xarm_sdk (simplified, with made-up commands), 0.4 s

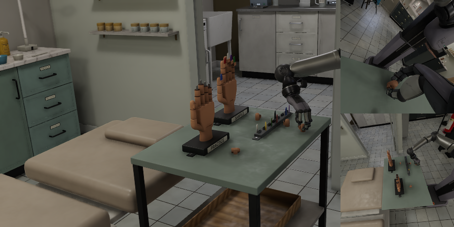R 353 -276 882, -1 0 -100, -82 58 0, 19, tips 12 21 105, 21 52 105, 5 54 106, -8 34 55. Base. Camera -180 1204 1468, 57 -76 -31, -81 -58 -8
arm.set_servo_cartesian([353.2, -276.0, 881.6, 179.8, -0.3, -125.3])
arm.set_gripper_position(199)
arm.move_thumb(12.4, 21.4, 104.8)
arm.move_index(20.5, 52.2, 105.3)
arm.move_middle(5.2, 53.5, 105.6)
arm.move_ring(-8.2, 34.1, 55.2)
base.move(0.0, 0.0, 0.0)

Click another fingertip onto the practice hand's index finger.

arm.set_servo_cartesian([364.7, -261.8, 948.5, 179.8, -0.2, -136.0])
arm.set_gripper_position(8)
arm.move_thumb(13.9, 35.1, 101.5)
arm.move_index(19.2, 49.0, 104.1)
arm.move_middle(5.2, 47.6, 103.2)
arm.move_ring(-8.2, 34.1, 52.2)
base.move(-0.1, 0.0, 0.0)
